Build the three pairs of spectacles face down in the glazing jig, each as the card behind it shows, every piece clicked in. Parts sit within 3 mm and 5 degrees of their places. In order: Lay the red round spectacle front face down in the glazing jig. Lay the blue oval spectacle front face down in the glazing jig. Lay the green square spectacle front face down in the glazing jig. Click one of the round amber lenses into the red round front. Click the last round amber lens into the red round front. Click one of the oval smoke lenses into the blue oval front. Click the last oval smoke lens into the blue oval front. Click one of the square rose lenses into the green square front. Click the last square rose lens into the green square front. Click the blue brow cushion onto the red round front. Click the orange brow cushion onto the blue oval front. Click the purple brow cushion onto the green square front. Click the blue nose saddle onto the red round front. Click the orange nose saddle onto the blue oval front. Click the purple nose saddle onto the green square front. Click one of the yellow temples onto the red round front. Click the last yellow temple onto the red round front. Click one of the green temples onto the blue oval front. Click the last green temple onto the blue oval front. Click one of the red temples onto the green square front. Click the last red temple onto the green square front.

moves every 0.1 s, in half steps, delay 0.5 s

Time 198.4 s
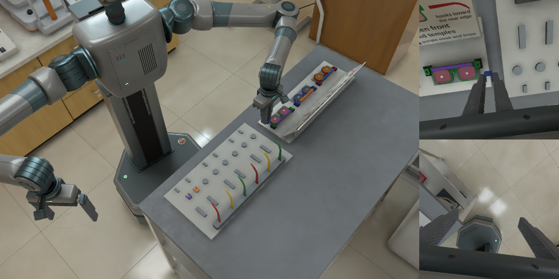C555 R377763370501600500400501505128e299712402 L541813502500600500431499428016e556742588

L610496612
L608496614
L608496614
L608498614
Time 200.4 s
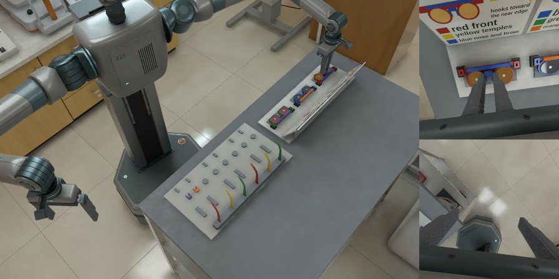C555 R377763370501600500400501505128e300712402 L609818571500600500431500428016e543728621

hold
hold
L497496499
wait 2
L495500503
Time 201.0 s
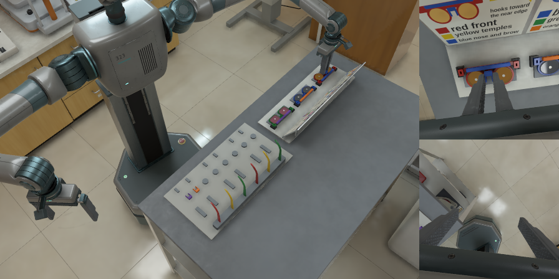C555 R377763370501600500400501505128e300712402 L609818571500600500431500428016e543728621

hold
L495504503500498500500
hold
L497506502
L498508501
L498510501
L497512499
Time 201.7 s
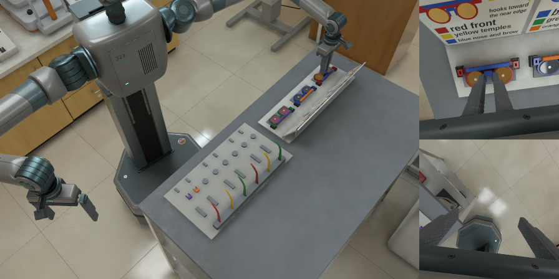C555 R377763370501600500400501505128e300712402 L608818571500600500431500427016e543728621

L497512499
L498514501
hold
L498512501
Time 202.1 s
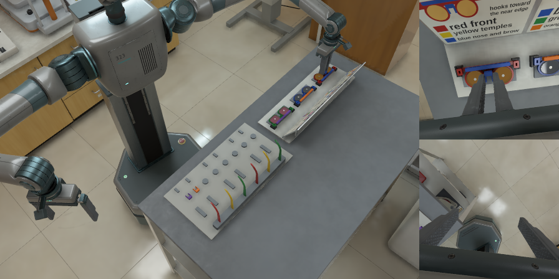C555 R377763370501600500400501505128e300712402 L608819571500600500432500427016e543728621

L498504501
L498498501
L498496501
hold
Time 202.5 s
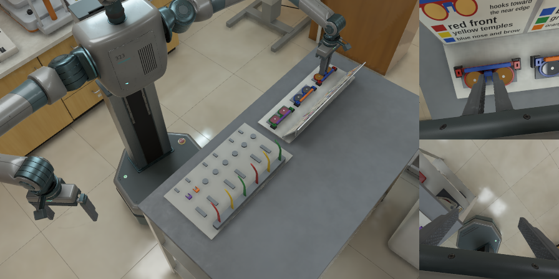C555 R377763370501600500400501505128e300712402 L608820571500600500432500427016e543728621

hold
hold
hold
hold
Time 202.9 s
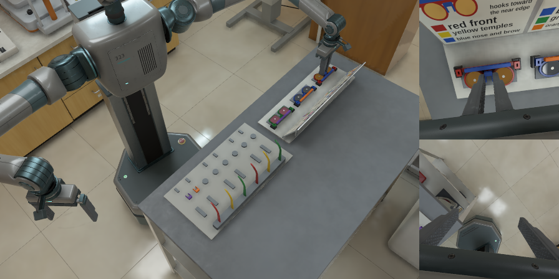C555 R377763370501600500400501505128e300712401 L608820571500600500432500427016e543728621

L498496501500500500510
L498496501500500500508
hold
L497498499
L497490499
L497476499
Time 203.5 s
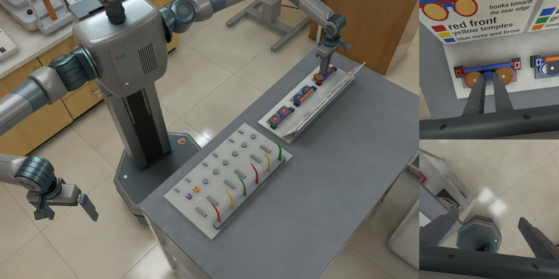C555 R377763370501600500400501505128e300712402 L608820571500600500432500427016e543728621

L487464491
L468460473
L443466448
L421474425
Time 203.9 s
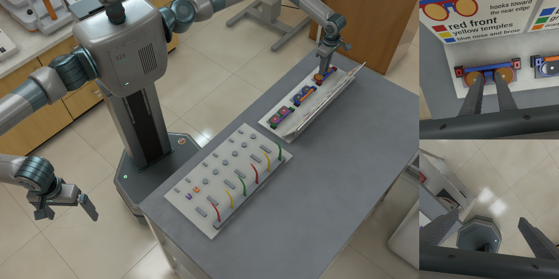C555 R377763370501600500400501505128e300712402 L608820571500600500432500427024e543728621

L405484407500500500505
L398492399
L393496395
L393498395
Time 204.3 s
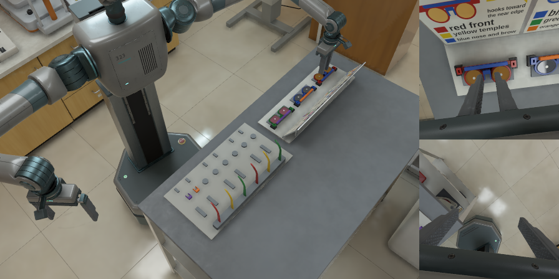C555 R377763370501600500400501505128e300712402 L607816570500600500432500427024e543727622

L392498394
L392498394e529526453
L393498395e531526445
L393498395e533526436
